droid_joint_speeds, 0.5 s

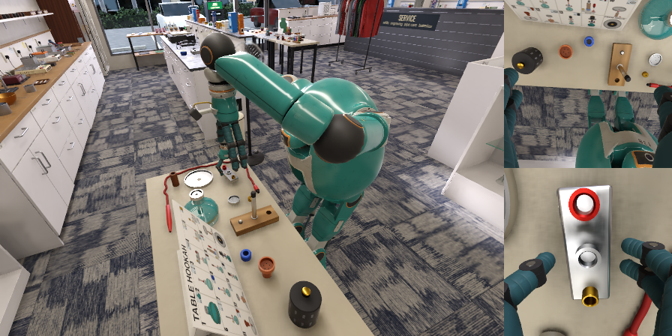R joints 79 84 -105 121 68 -49 -127, 333 -346 46, 1 -1 -100, -99 -16 -1, 64, tips 0 -41 146, 12 40 147, -12 40 146. L joints 113 59 -57 88 -71 116 -29, 463 170 493, -1 0 -100, 0 -100 0, 126, tips 0 75 145, 12 -74 147, -12 -74 147. Torso joints 462. Base. Camera 614 698 818, -30 -76 -58, -92 40 -4

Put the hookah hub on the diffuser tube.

[-0.06, -0.07, -0.01, -0.07, -0.06, 0.05, 0.03, 0.50, 0.000, 0.004, 0.000, 0.000, -0.003, 0.000, 0.000, -0.004, 0.000, 0.00, 0.00, 0.00, 0.00, 0.00, 0.00, 0.00, 0.00, 0.000, 0.000, 0.000, 0.000, 0.000, 0.000, 0.000, 0.000, 0.000, 0.000, 0.000, 0.000, 0.000]
